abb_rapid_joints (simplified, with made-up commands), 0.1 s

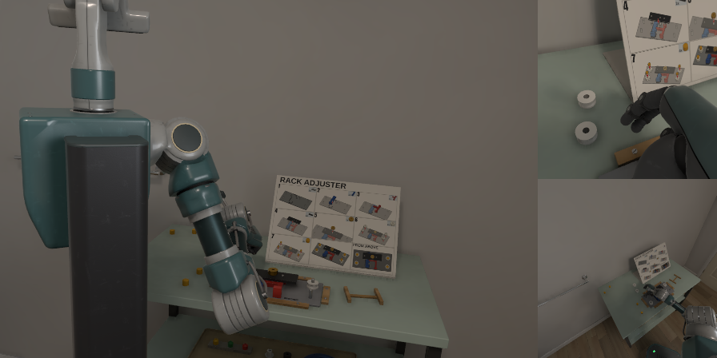R joints -30 13 35 128 7 -63 73, 338 -444 943, 54 10 -84, 20 -98 1, 61, tips 15 9 124, 23 84 125, 6 84 126, -10 42 63, -22 40 58. Torso joints 814. Base. Camera -828 109 1478, 85 -47 -23, -47 -88 7
MoveAbsJ [-30.0,12.6,35.3,128.4,6.9,-62.6,73.1], v10, fine, tool0;
g_MoveTo 60.7;
Set_thumb [15.0,8.6,124.4];
Set_index [23.3,84.2,125.4];
Set_middle [6.3,84.3,125.5];
Set_ring [-9.9,41.7,63.4];
Set_little [-22.0,39.8,58.1];
Set_torso [814.3];
Set_base [0.0,0.0,0.0];

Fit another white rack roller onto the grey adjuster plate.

MoveAbsJ [-11.4,12.6,29.2,118.9,-13.3,-76.9,84.7], v800, fine, tool0;
g_MoveTo 60.4;
Set_thumb [14.9,9.4,124.4];
Set_index [23.3,84.5,125.4];
Set_middle [6.2,84.5,125.5];
Set_ring [-9.9,41.7,63.7];
Set_little [-21.7,39.9,58.3];
Set_base [0.1,0.1,0.0];
